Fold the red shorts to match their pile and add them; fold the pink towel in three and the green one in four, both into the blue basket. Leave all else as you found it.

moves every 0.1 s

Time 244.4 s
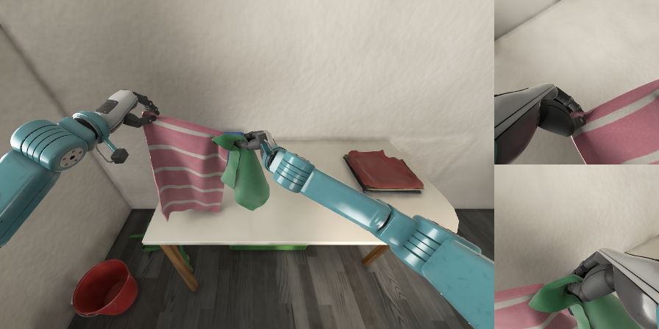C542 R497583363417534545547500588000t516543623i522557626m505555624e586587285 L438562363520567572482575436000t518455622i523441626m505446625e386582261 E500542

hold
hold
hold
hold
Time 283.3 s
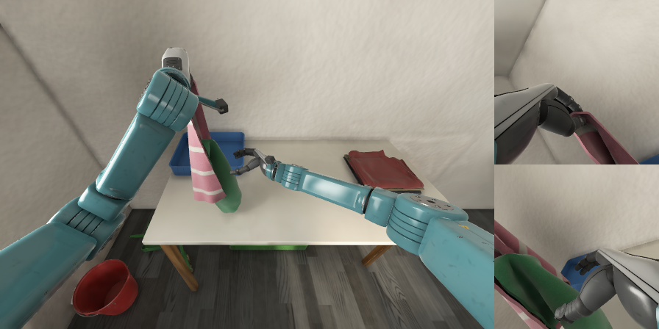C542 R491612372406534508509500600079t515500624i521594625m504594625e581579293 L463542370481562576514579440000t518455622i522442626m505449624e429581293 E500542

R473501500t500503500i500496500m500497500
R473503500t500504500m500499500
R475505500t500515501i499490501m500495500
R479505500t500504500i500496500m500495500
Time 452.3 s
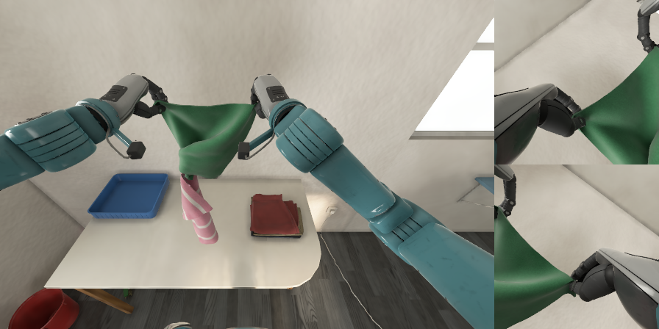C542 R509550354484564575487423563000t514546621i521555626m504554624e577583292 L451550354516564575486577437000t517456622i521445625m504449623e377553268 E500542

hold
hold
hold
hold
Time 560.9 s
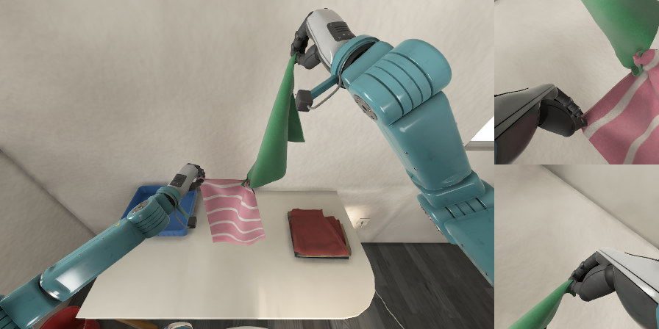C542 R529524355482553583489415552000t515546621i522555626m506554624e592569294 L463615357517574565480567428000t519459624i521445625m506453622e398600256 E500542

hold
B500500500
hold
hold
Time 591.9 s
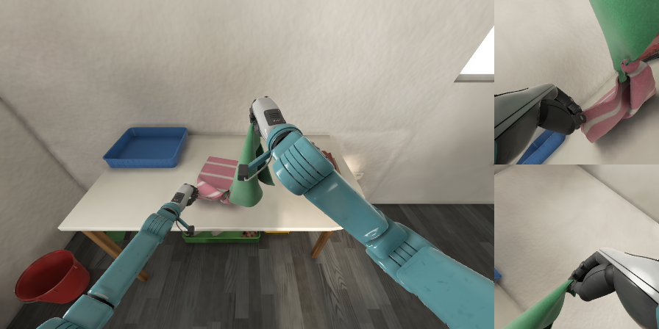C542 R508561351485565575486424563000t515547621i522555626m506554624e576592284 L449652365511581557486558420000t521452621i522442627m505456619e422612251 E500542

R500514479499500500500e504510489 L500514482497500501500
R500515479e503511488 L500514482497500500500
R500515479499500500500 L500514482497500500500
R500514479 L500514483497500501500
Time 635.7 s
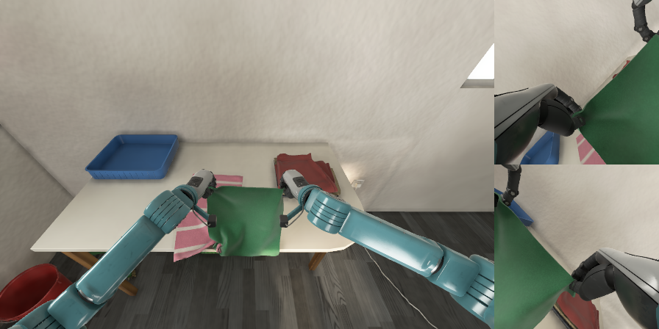C542 R533618346493591540485459590000t515547621i521555626m506554624e604592268 L473618346508591540484541410000t517455622i522445626m506448624e416609256 E500542

hold
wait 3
R500503506498500500500 L500503506499500500500
R500505512497500499500 L500505512497500501500
R500506515497500499500 L500507515496500501500
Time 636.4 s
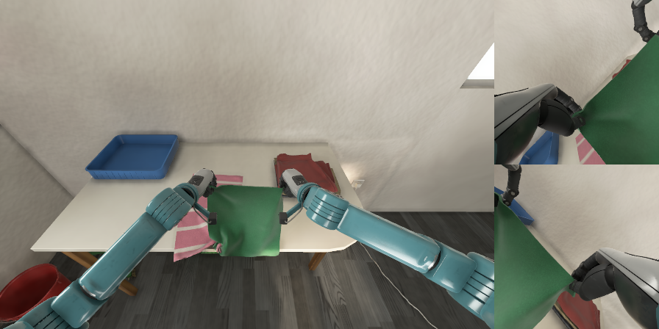C542 R533619348493592538484461591000t515547621i521555626m506554624e603591270 L473619349507592539483539410000t517455622i522445626m506448624e417608258 E500542

R500507514497500500500 L500507514496500500500
R500507513496500500500 L500507513497500500500
R500506513496500499500 L500506513497500501500
R500507513497500499500 L500507513497500501500
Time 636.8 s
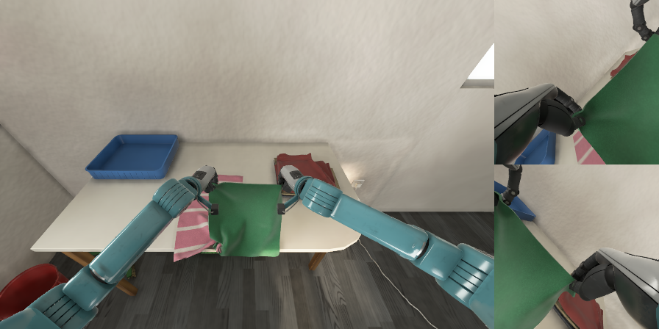C542 R533622354494594534484466593000t515547621i521555626m506554624e601590273 L473623354506594534483535408000t517455622i522445626m506448624e419607263 E500542

R500508513497500499500 L500508513496500501500
R500508513497500500500 L500508513497500501500
R500508512497500500500 L501508513497500500500
R501508512497500499500 L501508512497500500500
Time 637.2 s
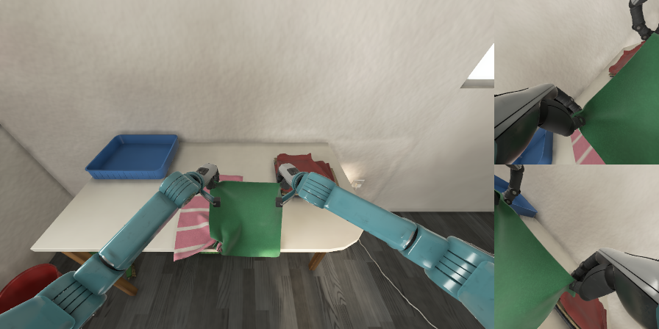C542 R533626359495595529484470594000t515547621i521555626m506554624e598590276 L473626360506595529482530406000t517455622i522445626m506448624e421605267 E500542

R500508512496501499500 L500508512496500501500
R500508512496501500500 L500508512496500501500
R500508512497500500500 L500509511497499501500
R500509511497500499500 L500509511498499500500
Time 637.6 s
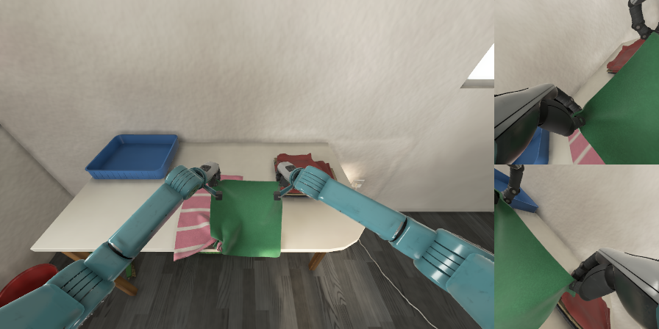C542 R533630364495597525484475596000t515547621i521555626m506554624e594589279 L473630364504597524482524405000t517455622i522445626m506448624e424603272 E500542

R500510510498500499500 L500509511498500500500
R500510511498500500500 L500509511498500500500
R500510511498500500500 L500510510498500501500
R500510510498500500500 L500511510498500501500
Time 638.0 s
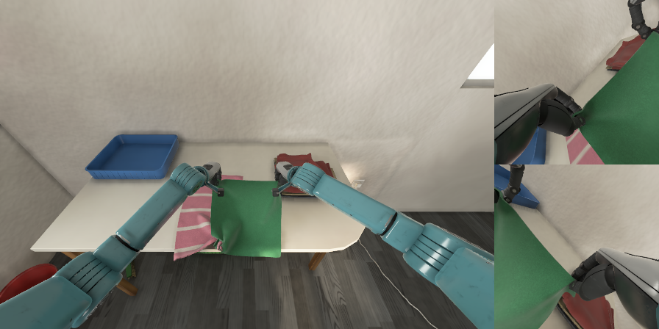C542 R534634369496598521484478596000t515547621i521555626m506554624e590589282 L473634369504598521482521404000t517455622i522445626m506448624e427601275 E500542

R500510509498500499500e492496507 L500510510498500500500
R500511510498500499500 L500511510498500500500
R500511510498500500500 L500511510498500500500
R500512510498500500500 L500512510498500500500
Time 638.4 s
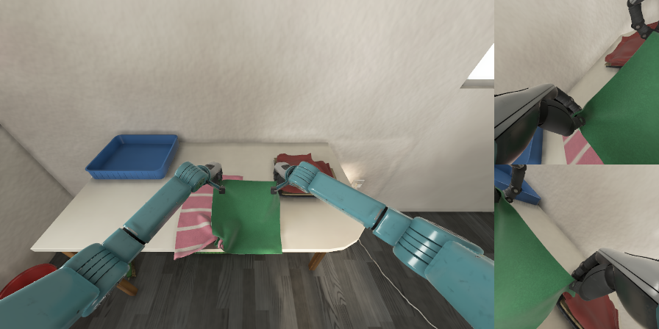C542 R534639373497598518484481597000t515547621i521555626m506554624e586588285 L473639373504598518482518403000t517455622i522445626m506448624e430599278 E500542

R500511510498500500500 L500511510498500501500
R500511509498500500500 L500511509
R500512509498500499500 L500512508498500500500
R500512508498500499500 L500512508498500500500
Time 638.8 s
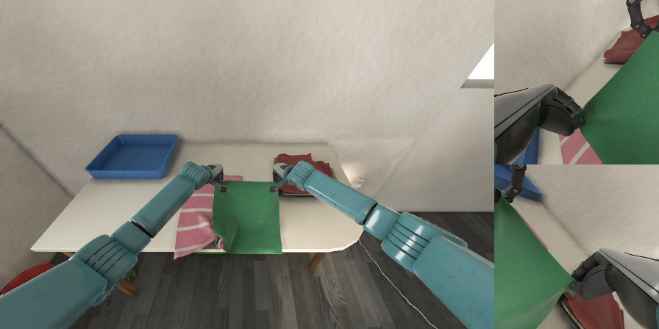C542 R534644376497599515484485597000t515547621i521555626m506554624e581587287 L473644377503599515482516403000t517455622i522445626m506448623e433597282 E500542

R500511508 L500512508
R501507505499500500500 L500507505499500500500
hold
hold
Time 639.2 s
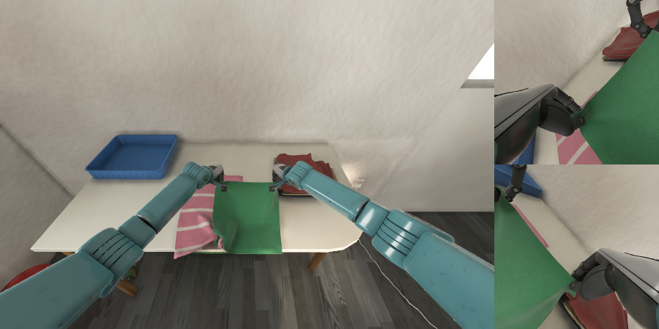C542 R534647379498599514483486598000t515547621i521555626m506554624e578586288 L473647379503599513482514403000t517455622i522445626m506448623e436595284 E500542

L500500500
hold
hold
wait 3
Le496498502
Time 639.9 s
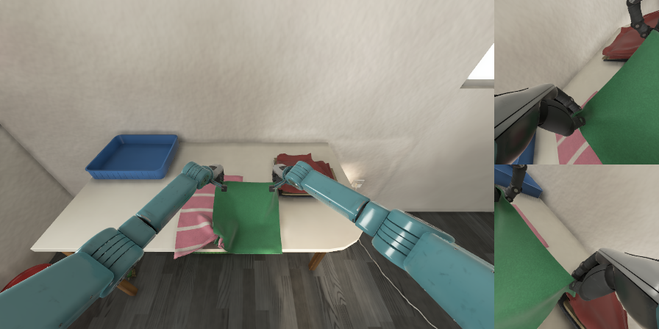C542 R534647378498599514483486598000t515547621i521555626m506554624e578586288 L473647379503599513482514403000t517455622i522445626m506448623e436595284 E500542

Le492494505
Le489491506
Le490490507
Le490491506
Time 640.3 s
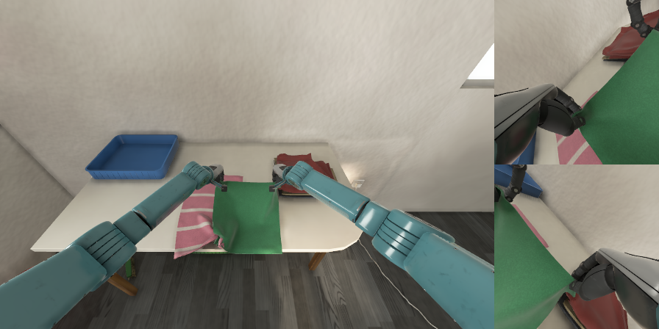C542 R534647379498599514483486598000t515547621i521555626m506554624e578586288 L473647379503599514482514403000t517455622i522445626m506448623e432592286 E500542

R499499495502500500500 L499498495502500500500
R499498489504500501500 L498495489504500499500
R499497486505500501500 L499495485505500499500
R499497485505500501500 L499494485506500499500e483509486
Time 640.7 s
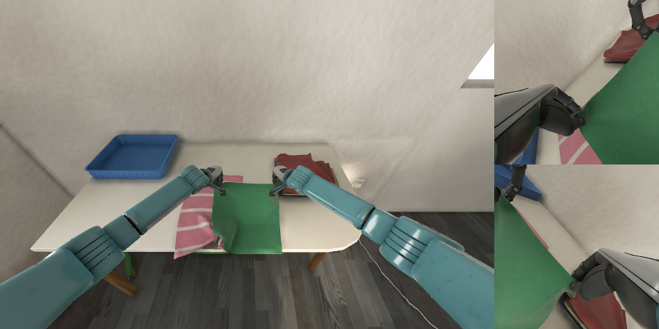C542 R533646375497598519484481597000t515547621i521555626m506554624e582589285 L473645375504598518482519403000t517455622i522445626m506448623e426594283 E500542

R498498485505500501500 L498495485506500499500
R499498485506500501500 L498496485505500499500
R498499485506500501500e512508487 L498497485505500499500
R499499485505500501500 L499498485505500499500
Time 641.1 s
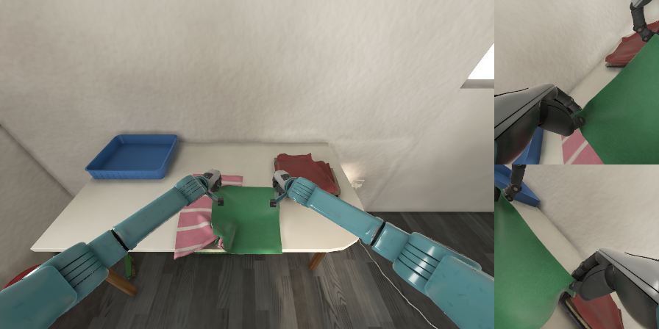C542 R533645369495596527484473595000t515547621i521555626m506554624e587593279 L472643369505596527483527405000t517454622i522445626m506448623e420598276 E500542

R499500485505500501500 L498499485505500499500
R499500485506500501500 L498499485506500499500
R498500484506500501500 L498500485506500499500
R499500484505500501500 L499500484505500499500
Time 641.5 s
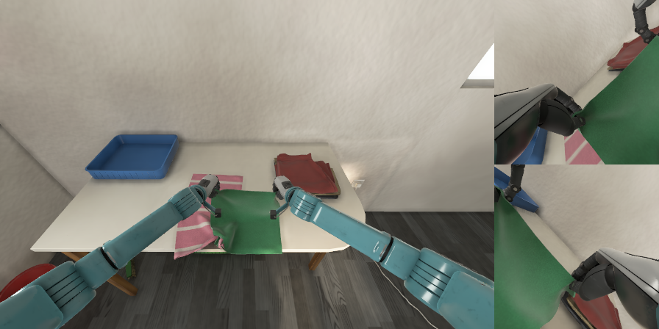C542 R532645363494594535484465592000t515547621i521555626m506554624e591597273 L471643363506594534483535408000t517454622i522445626m506448623e416602269 E500542

R499501485505500501500 L499500484505500499500
R499502484505500501500 L499501484506500499500
R498503484506500501500 L499502484506500499500
R499503484506500501500 L498502484505500499500
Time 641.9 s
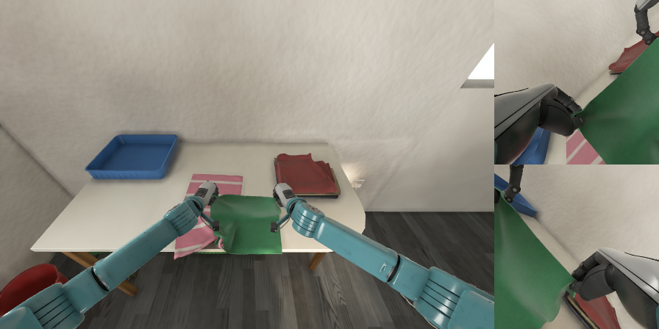C542 R531645356493591542485458589000t515547621i521555626m506554624e592601266 L471643357508591542484543411000t517454622i522445626m506448623e414606261 E500542

R499504484506500501500 L499502484505500499500
R499504484505500501500 L499502485506500499500e496506482
R499504484505500501500 L499502485506500499500
R499504485506500501500e502507484 L499503485505500499500
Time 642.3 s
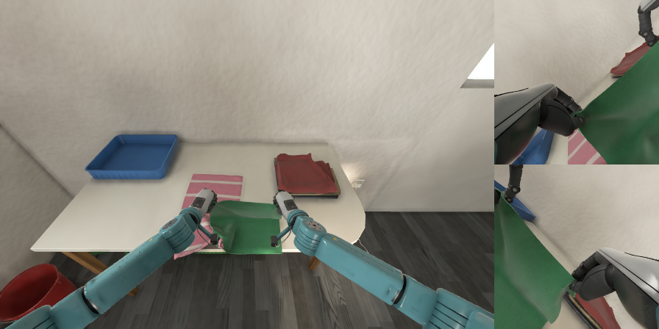C542 R531646350492587549486451586000t515547621i521555626m506554624e593605258 L470643350509587549484550415000t517454622i522445626m506448623e412608253 E500542

R498504485506500501500 L498503485505499499500
R499505486505500501500 L499502485506500499500
R499505486505500501500 L499503486505500500500
R499506486504500501500 L499504487504500500500
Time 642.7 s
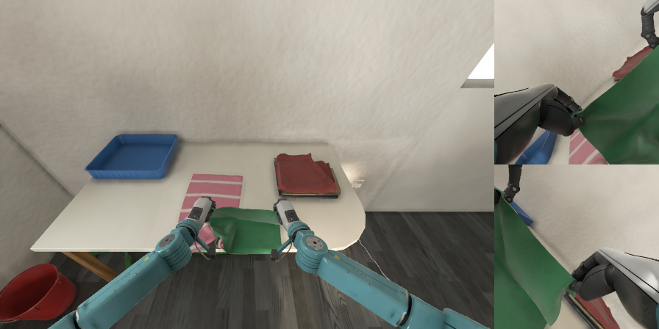C542 R530648344490583555486444582000t515547621i521555626m506554624e594608251 L470644344510583555485556419000t517454622i522445626m506448623e412611244 E500542

R499507487503500501500 L499505487503500499500
R499507488503500500500 L499506487503500499500
R499508488503500500500 L499507488503500499500
R499510487503500501500 L499508487503500500500
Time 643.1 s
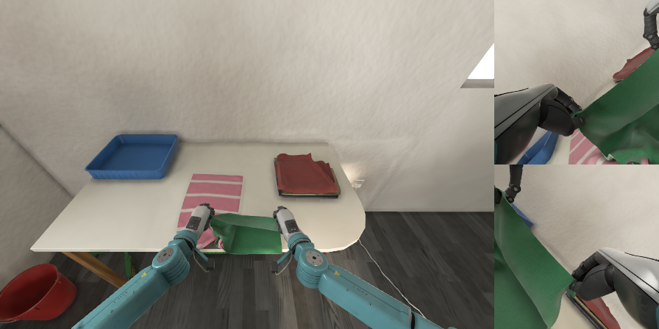C542 R530651339490580559486440579000t515547621i521555626m506554624e593610245 L469646339511580559486560421000t517454622i522445626m506448623e413613236 E500542

R499511488504500501500 L499508488503500500500
R499511488504500500500 L499509488504500499500
R500511489503501500500e497502492 L499509489504499499500e510503482
R500510489503501501500 L500509489503499500500e510503483
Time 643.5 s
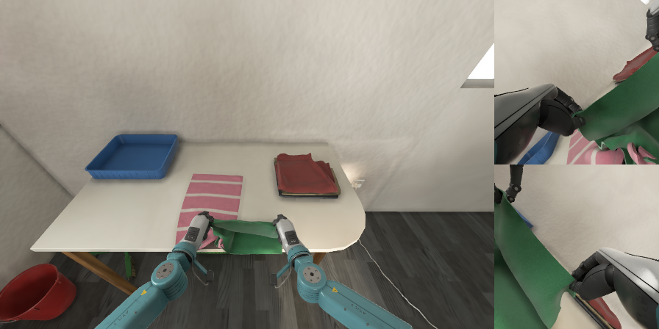C542 R530656334490577563487436576000t515547621i521555626m506554624e591612240 L469650334512577563486564424000t517454622i522445626m506448623e417614228 E500542

R500510491504500501500 L499508491503500500500
R499511491 L499508491503500499500
R499510491502500500500 L500507491
R499509491 L500507492501500500500
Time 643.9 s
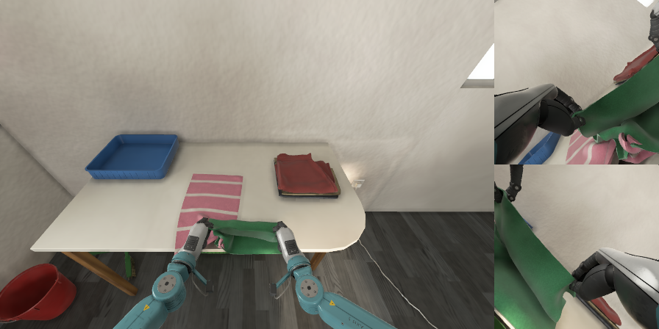C542 R529660330489575566488433574000t515547621i521555626m506554624e590613237 L469653330512575565487567427000t517454622i522445626m506448623e421615222 E500542

R500509492 L499507493
R500509493 L499507493
R500509493 L500506494
R499509493 L500506494
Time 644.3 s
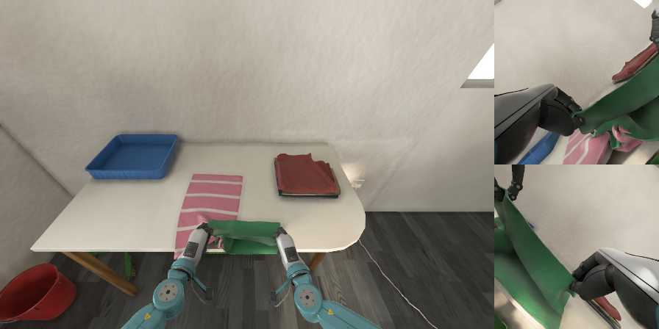C542 R529663327489574566488433573000t515547621i521555626m506554624e589613236 L469656327512574566487567427000t517454622i522445626m506448623e422615220 E500542

R499509494 L500506494
R500509494 L500506494
R500509495 L500506495
R500510495 L500506496
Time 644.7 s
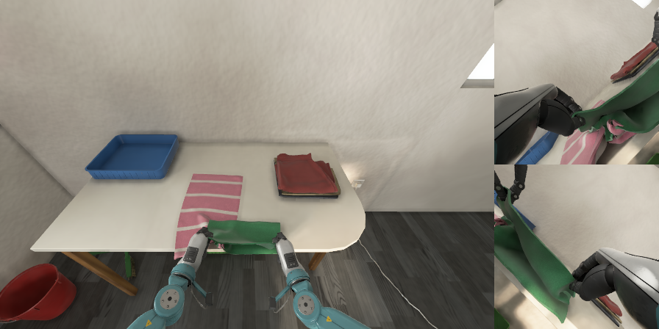C542 R529667324489574566488433573000t515547621i521555626m506554624e588614235 L468659325512574566487567427000t517454622i522445626m506448623e422615219 E500542

R500509495 L500506496
R500509496 L500506497
R500506497 L499504498
hold
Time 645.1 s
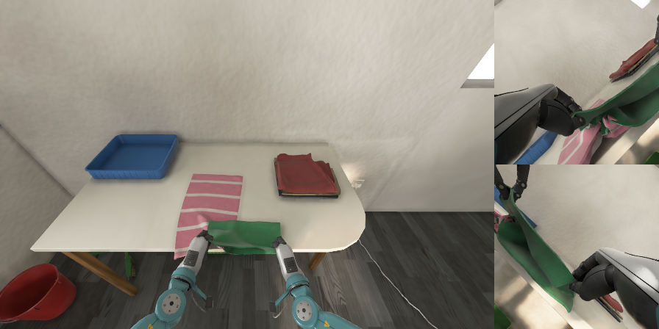C542 R529671322489574566488433573000t515547621i521555626m506554624e587614235 L468661324512574566487567427000t517454622i522445626m506448623e421615219 E500542

hold
hold
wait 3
R500489505 L500494504
R500478510 L500488508
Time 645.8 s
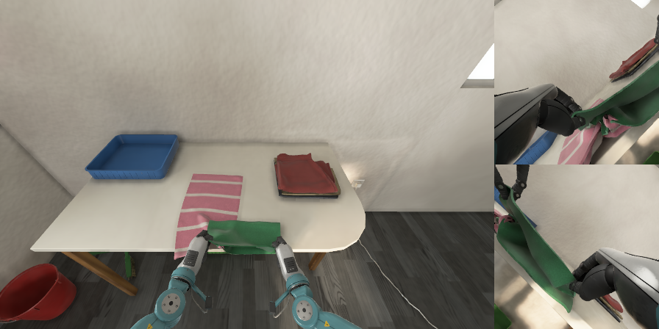C542 R529669323489574566488433573000t515547621i521555626m506554624e587614235 L468660324512574566487567427000t517454622i522445626m506448623e421615219 E500542

R500476512 L500486510
R500478513 L500487510
R499481515 L499487512
R500483517 L500488514
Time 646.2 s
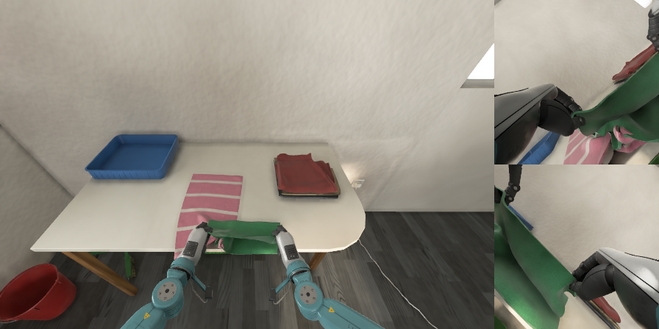C542 R529660329489574566488433573000t515547621i521555626m506554624e589613236 L468654329512574566487567427000t517454622i522445626m506448623e422615220 E500542

R500485518 L500489517
R500486518 L500489518
R500487518 L500490517
R500490516 L500492515
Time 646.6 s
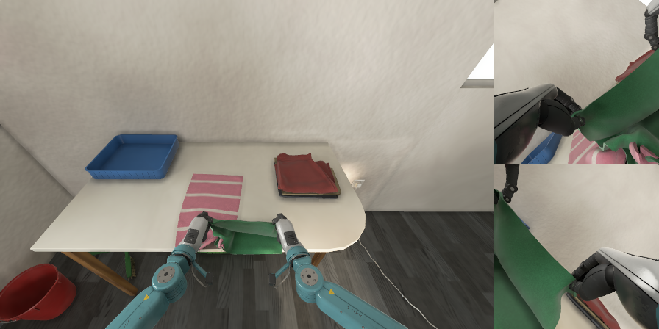C542 R529654336489574566488433573000t515547621i521555626m506554624e589613240 L468650336512574566487567427000t517454622i522445626m506448623e421616227 E500542

R500493512 L500494511
R500496508 L500496507
R500501502 L500500501
R500506497 L500505496
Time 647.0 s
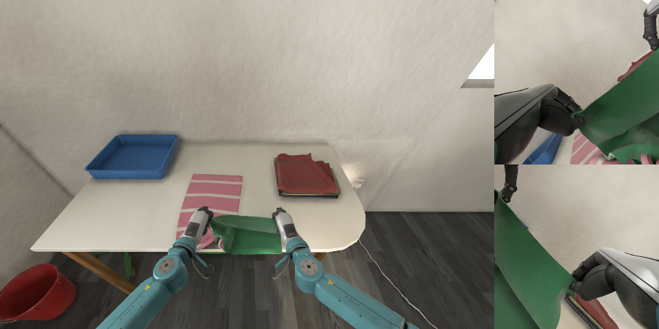C542 R529652340489574566488433573000t515547621i521555626m506554624e589612242 L468648339512574566486567427000t517454622i522445626m506448623e420615230 E500542

R500512491 L500509492
R500517488 L500512489
R500519488 L500513488
R500517489 L500513488
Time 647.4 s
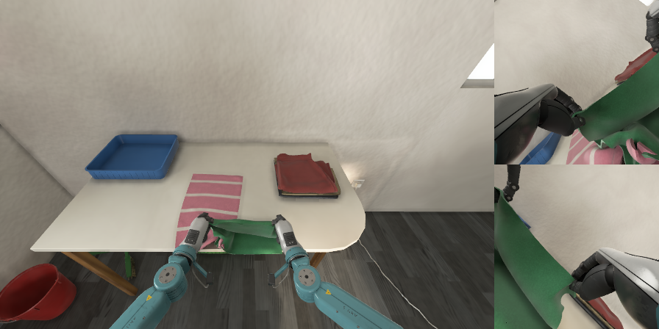C542 R529659336489574566488433573000t515547621i521555626m506554624e587613240 L468653335512574566487567427000t517454622i522445626m506448623e424616225 E500542

R500515489501500500500e499500498 L499511490501500500500
R500514490502500501500 L500511490502500500500
R500513492503500501500 L500510491502500499500
R500513491 L500510491502500499500e494499498
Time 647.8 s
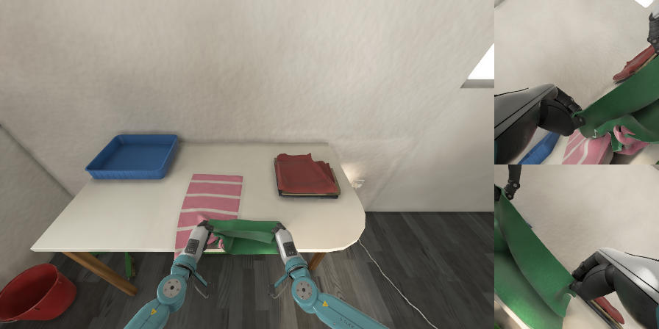C542 R529665332488572568488431572000t515547621i521555626m506554624e586614239 L468658331513573567487568428000t517454622i522445626m506448623e425616221 E500542

R500512492502500500500 L500509491502500500500
R500512492502500500500 L501508491503500500500
R500512492503500500500 L500508492
R500511493 L499507493502500499500
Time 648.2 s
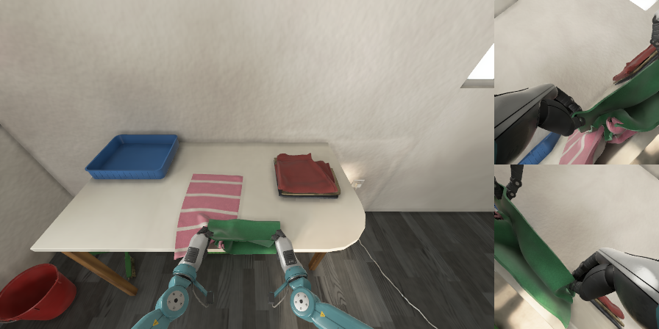C542 R529670328488570570488429569000t515547621i521555626m506554624e585614239 L468661327513571570487571431000t517454622i522445626m506448623e422616222 E500542

R500506496501500501500 L500505495
L500501498501500500500
hold
L500500500
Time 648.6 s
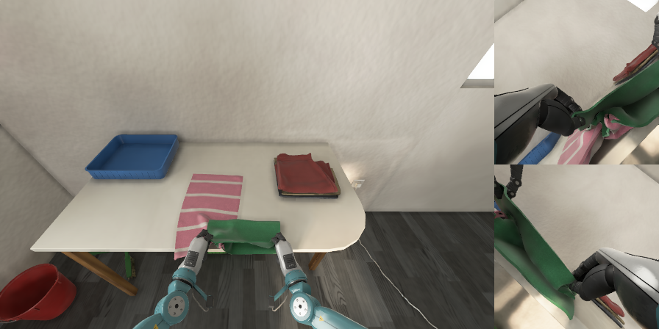C542 R529671327488570571489428569000t515547621i521555626m506554624e584615239 L468662326513570571487572432000t517454622i522445626m506448623e421615222 E500542

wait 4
Rt505526485i498476488m499491495 Lt503473484i497523488m499508496
Rt502512495i499486494m499496498 Lt500486494i498513494m499503499
Rt501495501i500498498m499502500 Lt499503501i499502499m499496501
Rt500489503i500502500m500504501 Lt498509502i499498500m500494502
